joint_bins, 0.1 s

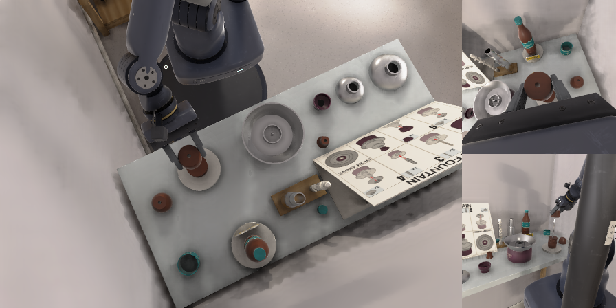R joints 35 2 115 50 42 101, 433 -120 1103, 68 15 -72, 22 -98 0, 49. Torso joints 520. Camera 567 -68 1871, -15 5 -99, 30 95 0

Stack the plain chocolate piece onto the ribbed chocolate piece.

128 130 130 131 125 124 92 128
